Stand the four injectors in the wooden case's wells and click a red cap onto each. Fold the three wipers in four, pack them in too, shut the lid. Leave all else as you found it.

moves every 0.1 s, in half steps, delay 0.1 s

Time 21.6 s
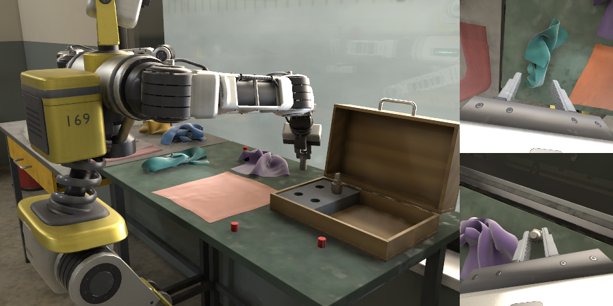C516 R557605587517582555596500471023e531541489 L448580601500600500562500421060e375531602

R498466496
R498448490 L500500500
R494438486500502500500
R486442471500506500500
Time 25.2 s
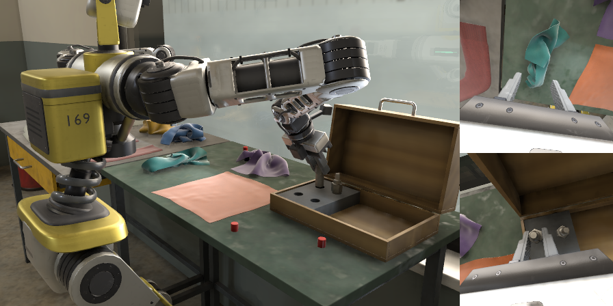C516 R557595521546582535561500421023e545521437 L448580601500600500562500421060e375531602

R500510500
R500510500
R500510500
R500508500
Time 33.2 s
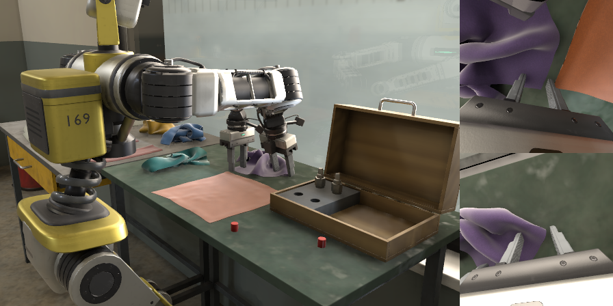C516 R539614573520597516562500421055e527538495 L504615587499600500428499431042e434545599

R501506501 L500508500
R501508501 L500508500
R501508501 L500510500
R501510501
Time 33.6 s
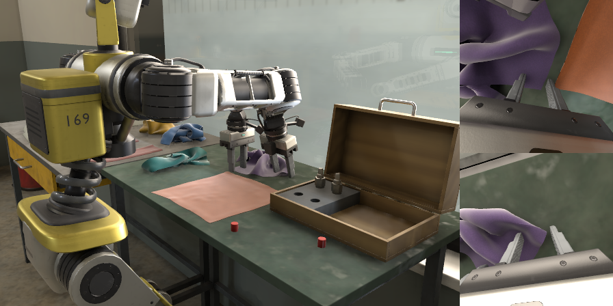C516 R540615573520597516562500421055e526539496 L504615587500600500428500431041e434546599

hold
hold
R501510499500500500493 L499508499499500501495
hold
R501510499
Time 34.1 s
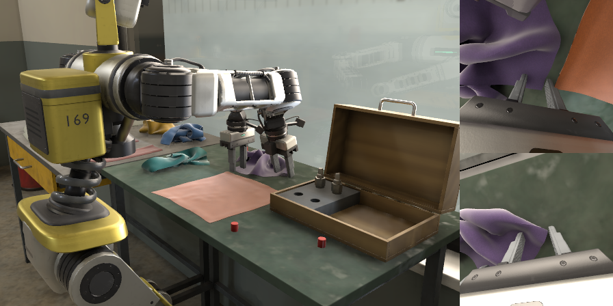C516 R540615573520596517562501421048e527539495 L504615587500600501428501430036e434546599

R501510499
hold
hold
hold
L499510499
hold
hold
L499508499
hold
hold
L499510499
hold
R501508499
hold
R501510499
hold
L499508499
hold
L499510499
R501508499
hold
R501510499
L499512499
hold
hold
hold
L499510499
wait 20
R501510499496500499490 L499510499499500501494
R501510499496500499490
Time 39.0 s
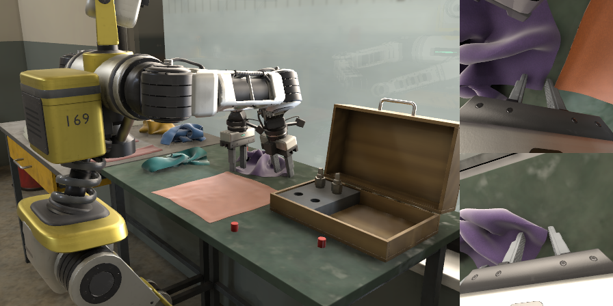C516 R540615573520596517562501421043e526539496 L504615587500600501428501430036e435546599

hold
R503510497499500499503
R503510497499500499495 L499510499499500501495
hold
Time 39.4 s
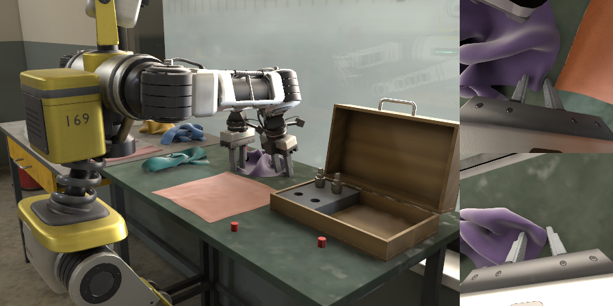C516 R540615573521596517562501421041e526539496 L504615587500600501428501430025e435546599

hold
hold
R501510499497500500490 L496512499
hold
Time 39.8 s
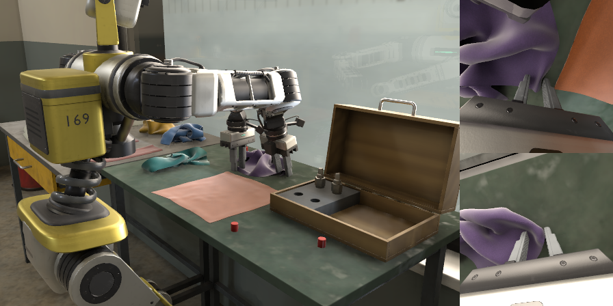C516 R540615573520596517562501421031e526539496 L504615587501600501428501430025e434546599

R500510497499500499495 L499512499497500503494
hold
hold
L496510499
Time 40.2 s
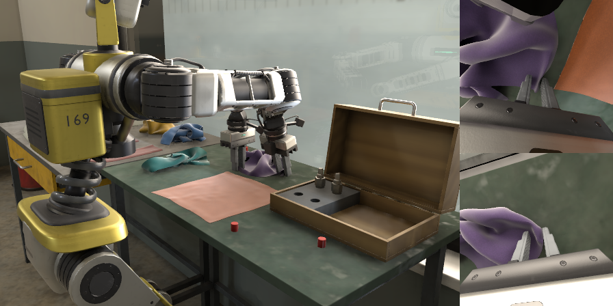C516 R540614573521596517562501421026e526539496 L504615587500600501428501430020e435546599

R501510499499500501493 L496510499499502501495
hold
L497510497
hold
R503510497497500500493 L497510497499500501495
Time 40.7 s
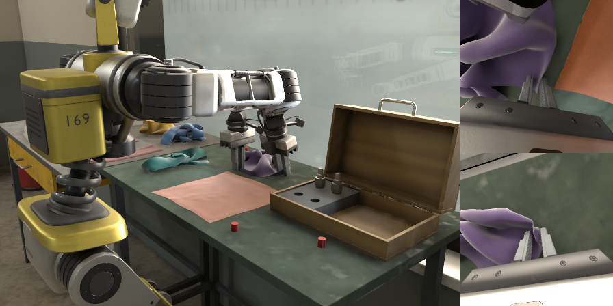C516 R540615573520596517562501421019e526539496 L504615587500600501428501431015e435546599

hold
hold
hold
R500510497499500499495 L499508499497500503496
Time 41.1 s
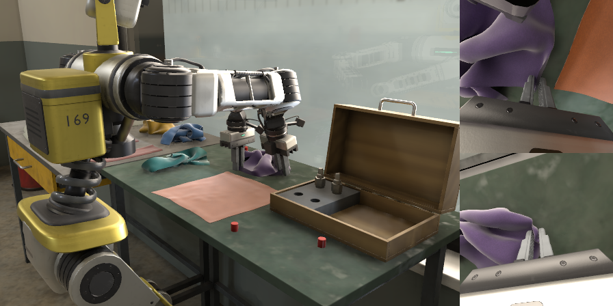C516 R540615573520597517562501421012e526539496 L504615587500600501428501431010e434546599

hold
L499510499499500501503
hold
R501510499499500501495 L497508500499500501495
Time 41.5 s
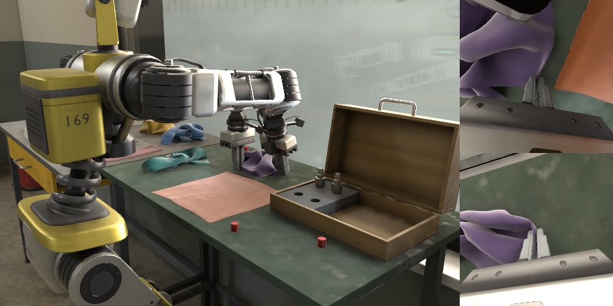C516 R540614573521596517562500421006e526539496 L504615587500600501428500431006e435546599

hold
L500510500
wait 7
R500500497500502500500 L499502501499500499500
R500490494500506500500 L497492503500500497500
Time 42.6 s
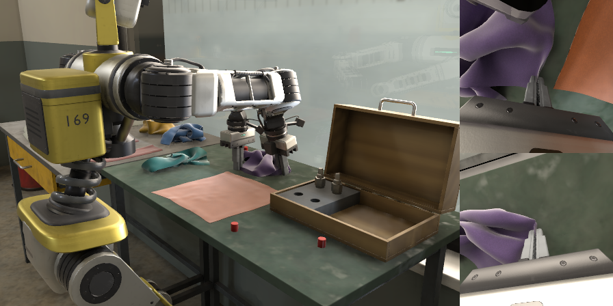C516 R540614573520596517561501421003e526539496 L504615587500600500428500431002e434546599

R498474496499508501500 L497478506503502497500
R496460496500510503500 L497466506504502496500
R496454496503512503500 L496460507504502496500
R495452493501514501500 L496456507503502494500
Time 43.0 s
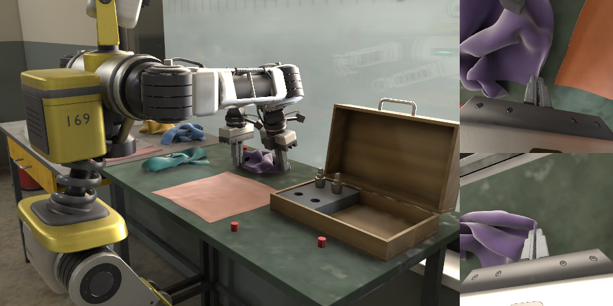C516 R539608572520597516556502417003e528534494 L503610588503600502427504432002e432543601

R495452493501514501500 L496454510503502494500
R493454493503514503500 L495456512504502496500
R494458492506516503500 L493456513504504496500
R494460492506516500500 L491456513505504494500
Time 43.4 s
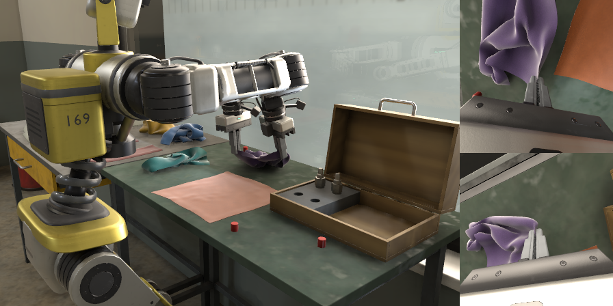C516 R538598571521597516547504412003e530527491 L502600590507600505426508433002e428539603

R493462493506516500500 L491456516505502494500
R494464492507518501500 L489458517505504494500e479474508
R495464490507518501500 L489458517505504494500
R493466490506516500500 L489458517505504494500
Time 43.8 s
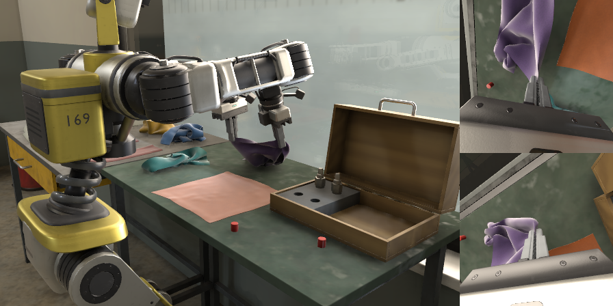C516 R536589569523596518535509407003e532522488 L500590594512599509425515436002e423534605

R495466490506518500500 L488458519505502494500
R497466489504518501500 L487458520507502495500
R499464486504518501500 L484458520507502495500
R502464486504518498500 L482458522508502497500
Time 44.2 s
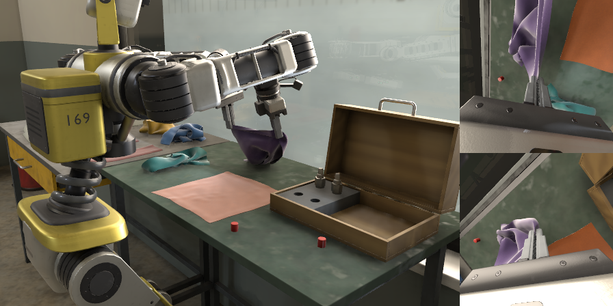C516 R533581568523595520523515404003e532517486 L499580596518598512424521438002e418530606

R506464484503518497500 L484458523510502495500
R508464483503518497500 L484458523510500495500
R509460481503516494500 L484456523510498495500
R512458481503510491500 L485454525513496495500
